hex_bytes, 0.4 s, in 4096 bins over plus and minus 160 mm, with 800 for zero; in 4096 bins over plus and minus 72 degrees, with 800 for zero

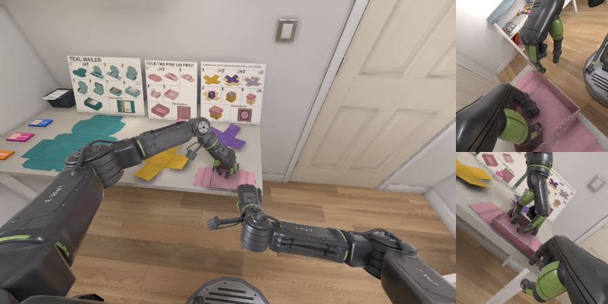R 51 562 299, 0 95 31, 1 -31 95, 16, tips 15 25 124, 15 69 125, 7 44 74, -10 40 66, -22 39 59. L -17 555 415, -7 100 2, -95 -7 29, 13, tips 15 -32 124, 24 -60 126, 7 -61 125, -10 -40 66, -21 -39 60. Base. Head 6 46. Camera 1372, 0 72 69, 100 0 0

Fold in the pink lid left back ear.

8129717E2800800800D45800800800800800800800800800800800800800800800800800800800800800C958008008007FE7F580D800800800800800800800800800800800800800800
